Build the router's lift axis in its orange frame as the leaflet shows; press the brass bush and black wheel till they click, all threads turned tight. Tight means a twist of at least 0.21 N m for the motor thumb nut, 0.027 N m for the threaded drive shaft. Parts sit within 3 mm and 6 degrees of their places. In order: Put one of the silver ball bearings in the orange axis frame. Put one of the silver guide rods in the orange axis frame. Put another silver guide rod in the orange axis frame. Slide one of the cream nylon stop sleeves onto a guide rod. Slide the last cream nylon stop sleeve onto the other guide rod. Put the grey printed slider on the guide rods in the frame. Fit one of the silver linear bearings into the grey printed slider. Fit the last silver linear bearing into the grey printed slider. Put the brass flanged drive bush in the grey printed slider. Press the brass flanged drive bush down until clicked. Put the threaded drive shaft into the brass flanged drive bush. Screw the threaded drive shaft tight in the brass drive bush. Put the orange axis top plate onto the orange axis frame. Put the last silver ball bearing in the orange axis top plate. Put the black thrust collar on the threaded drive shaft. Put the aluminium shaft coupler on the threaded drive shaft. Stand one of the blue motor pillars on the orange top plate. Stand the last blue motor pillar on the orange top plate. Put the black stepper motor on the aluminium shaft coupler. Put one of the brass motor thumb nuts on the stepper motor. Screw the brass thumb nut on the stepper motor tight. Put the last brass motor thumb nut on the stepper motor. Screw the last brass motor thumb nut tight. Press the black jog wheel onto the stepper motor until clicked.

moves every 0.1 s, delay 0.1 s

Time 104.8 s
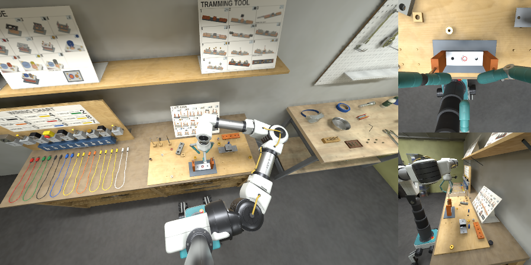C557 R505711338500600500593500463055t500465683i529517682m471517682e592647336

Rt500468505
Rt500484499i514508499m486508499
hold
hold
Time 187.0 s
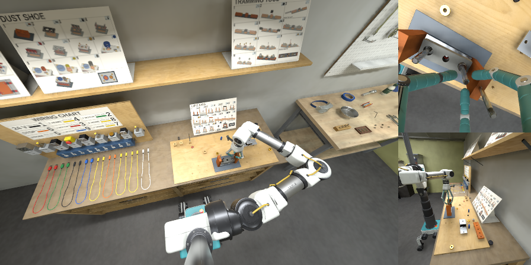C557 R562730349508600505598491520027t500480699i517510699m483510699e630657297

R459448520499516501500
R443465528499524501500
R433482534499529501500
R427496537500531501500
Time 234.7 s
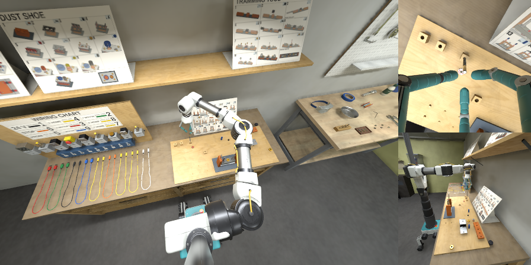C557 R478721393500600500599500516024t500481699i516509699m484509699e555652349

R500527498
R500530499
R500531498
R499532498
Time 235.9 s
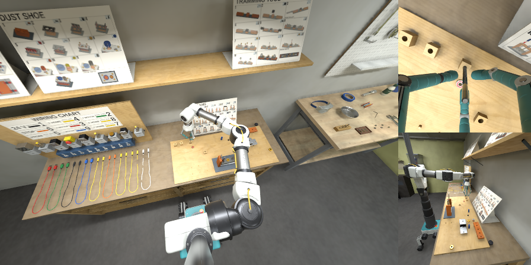C557 R478745393500600500599500516024t500481699i516509699m484509699e555664349

hold
Rt500505500i496498500m504498500
hold
Rt500505500i496498500m504498500
Rt500505500i496498500m504498500
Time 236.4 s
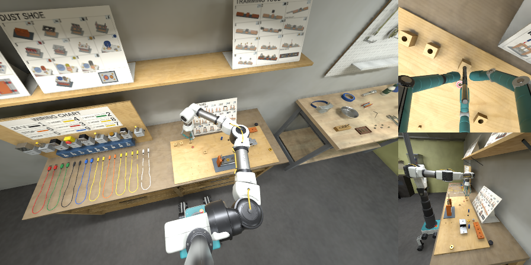C557 R478745393500600500599500516016t500486699i513507699m487507699e555665349

Rt500505500i496498500m504498500
Ri496498500m504498500
Rt500502499i498498499m503498499
Rt500507498i493495497m508495497
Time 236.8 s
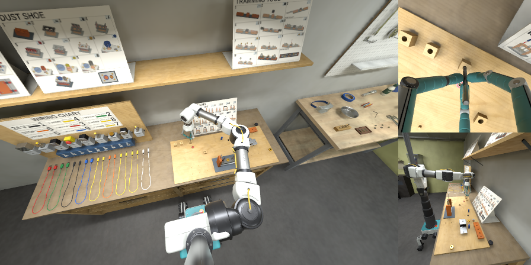C557 R478745393500600500599500516007t500491700i509506699m492505699e555665349

Rt500508497i491494496m509495496
hold
Ri490495497
Ri490495496m508495497
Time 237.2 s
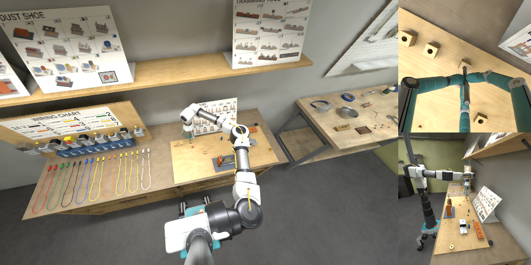C557 R478745393500600500599500516004t500493699i508505699m493504699e555665349

hold
Rt500507498i490494496
Rm509495496
Rm510494496
R499497498t500508497i489494496
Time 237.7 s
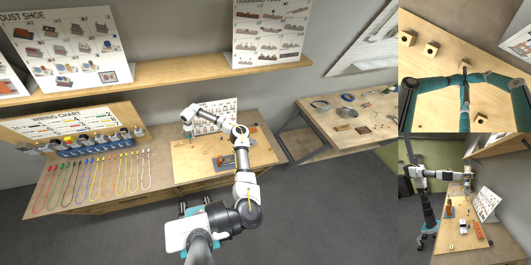C557 R478745393500600500599500516003t500493699i508505699m493504699e555665349

R499486498
R500472498i489493495
R502453497m511494495
R506441495500499500500i488493495
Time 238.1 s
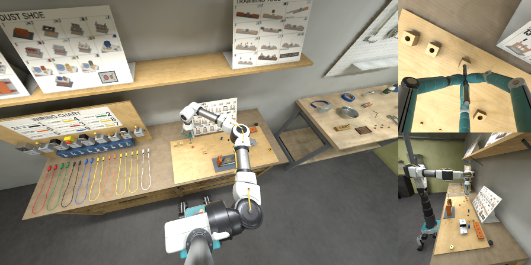C557 R478740393500600500599500516003t500493699i508505699m493504699e556663349

R514438489499495500500
R525443483499489500500t500509497
R536456475499476500500m512494495
R546471470500463500500
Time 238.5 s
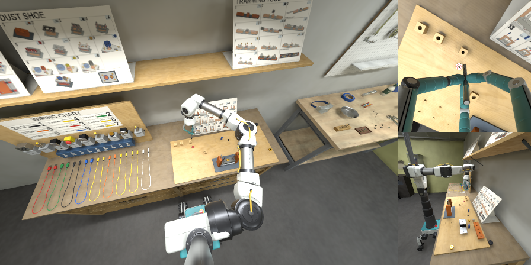C557 R484721390500600500597500524003t500493699i508505699m493504699e561654348

R556487463500454499500
R563498458500450499500e570502474
R569505455499449499500e574505467
R571509453499449500500e572507461
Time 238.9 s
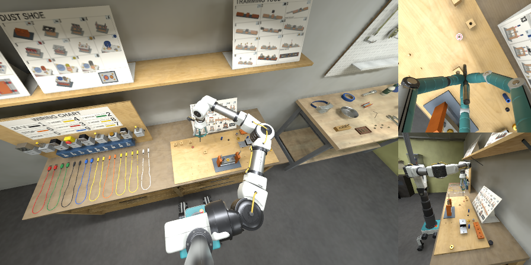C557 R503717378500600501572499569003t500493699i508505699m493504699e581652342

R571511452498449499500e573508455
R571511452499449499500
R571511452499449499500i487492494
R569510453499450499500
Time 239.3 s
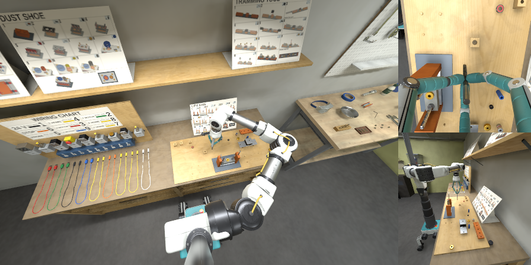C557 R527720363500600501521499598003t500493699i508505699m493504699e605654328

R563509457499454499500
R554508463499460499500
R541506472499469499500
R528503480499479499500
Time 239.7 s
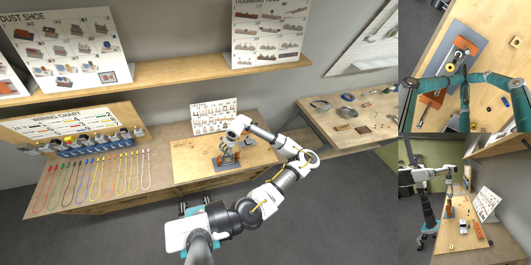C557 R547724350500600501470499595003t500493699i508505699m493504699e623657308

R515501489499488499500
hold
hold
hold
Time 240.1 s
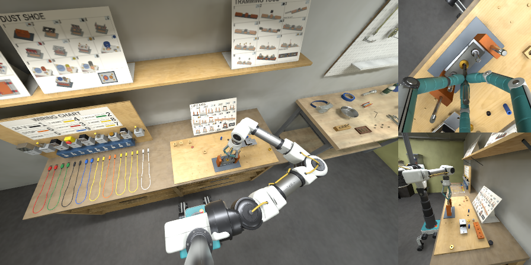C557 R553725346500600500456500590003t500493699i508505699m493504699e628657300

hold
R501501499
R502503499
R502505499
R501506499
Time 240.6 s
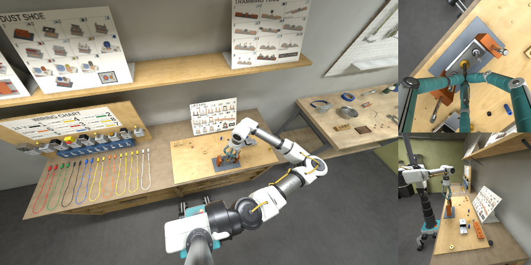C557 R553725346500600500457500590003t500493699i508505699m493504699e628657300

R500508499
R499509499
hold
hold
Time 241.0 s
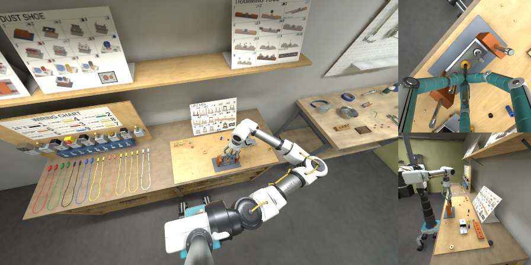C557 R554728346500600500457500590003t500493699i507505699m493504699e628658299

R499500498i487493494m511493495
hold
hold
hold
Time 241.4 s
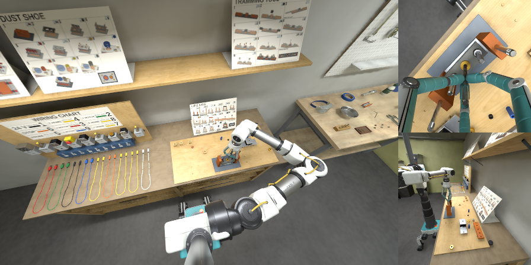C557 R554729346500600500457500590003t500493699i507505698m493504699e629658299

R499500499500501501500
R499501499500506501500
R499502499500525500500
R498501499500546500500
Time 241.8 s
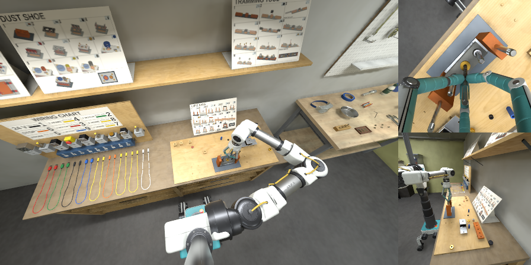C557 R554730346500600500458500591003t500493699i507505698m493504699e629658299

R498500499500562499500
R499500499500569500500e502498497
R499500499500572500500
R499500499501574500500
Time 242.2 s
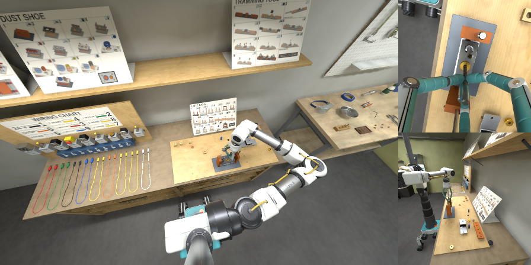C557 R554730347500600500518500598003t500493699i507505698m493504698e628659300

R499500499500574500500
R499500500500574500500
R499500500500574500500
R499500499500574499500t500509496i487494495
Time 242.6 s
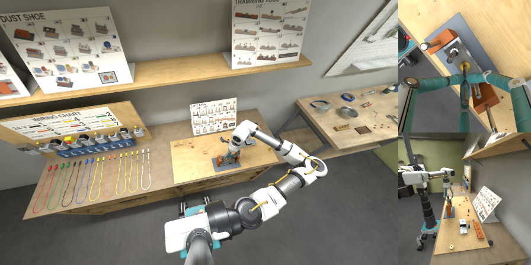C557 R554731347499600500586501551003t500493699i507504698m493504698e629659299

R499500499500574499500e502499498
R499500499500574499500
R499500499500574500500
R499500499501574500500
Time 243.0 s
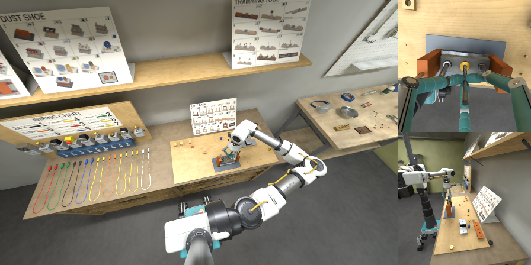C557 R554731347500600500595500468003t500493698i507504698m493504698e628659300

R499500499501574500500
R499500498500574499500e502499498
R499500499500574500500
R499500499500574500500
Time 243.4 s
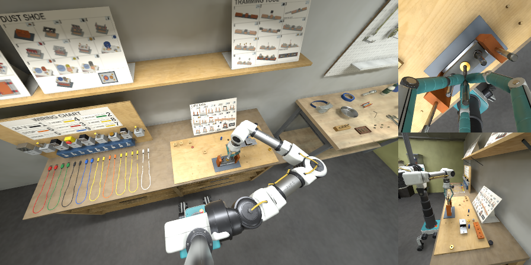C557 R554731347500600500538500407003t500493698i507505698m493504698e629659300

R499500499500574500500
R499500498500574500500
R499500499500574500500e502498498
R499500499500574500500
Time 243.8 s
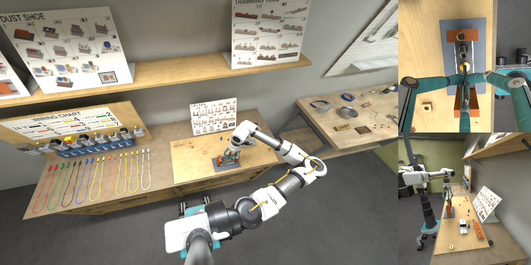C557 R554731347500600500455500411003t500493698i507505698m493504698e628659300

R499500499500574500500
R499500498500574500500
R499500498500574500500
R498500498500570500500
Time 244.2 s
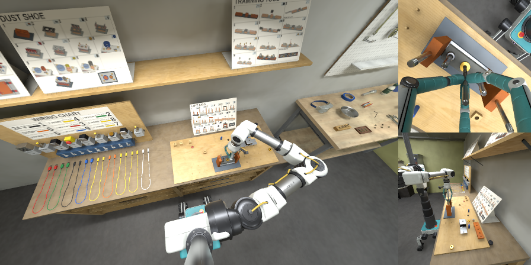C557 R554731347500600500403500476003t500493698i507505698m493504698e628658299

R498500499499550500500
R498499499500527500500
R499499499500510500500
hold
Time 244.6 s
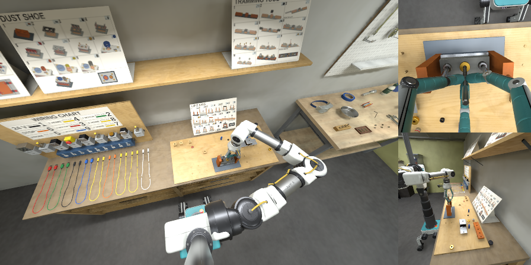C557 R553732347500600500408500538003t500493698i507505698m493504698e628659300

hold
hold
R499500499500498500500t500504499i493497498m506496498
R499500499500493500500t500500501i500500501m500500501
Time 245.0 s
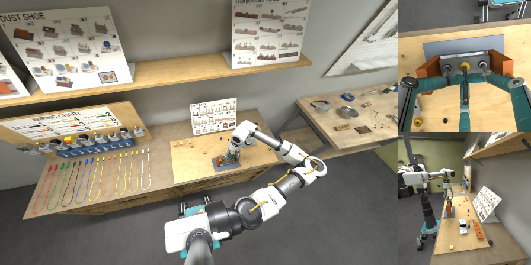C557 R554732347500600500408500540003t500493698i507505698m493504698e628659299

R499500499500476500500t500499500i501500500m499500500
R499499499500456500500t500499499i501501499m499501499e501498498
R499496499500440500500t500498499i501501499m499501499
R499491499500433500500t500499500
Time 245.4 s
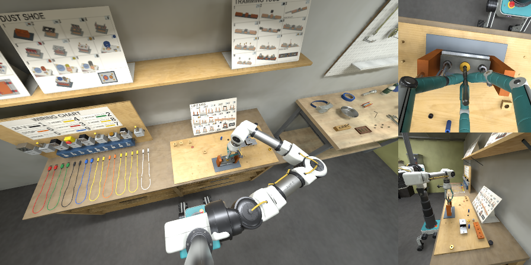C557 R554732347500600500400500509007t500491698i509506698m492505698e628659299

R499488499500430500500
R499487499500429500500t500498501i501500501m498501501
R499487498500428500500
R499487498500428500500t500497501i501500501m498501501e502496498
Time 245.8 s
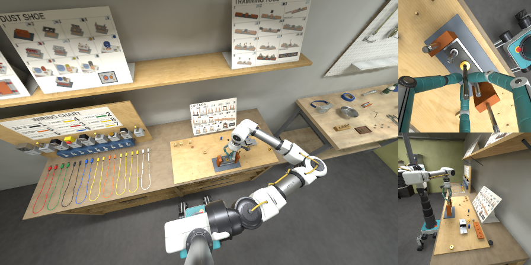C557 R554729347500600499424499435010t500489699i510506699m490506699e628658300

R499487498501428500500i501500500e502495497
R499487499501428500500e502495497
R499487499500428500500
R499487499500428500500
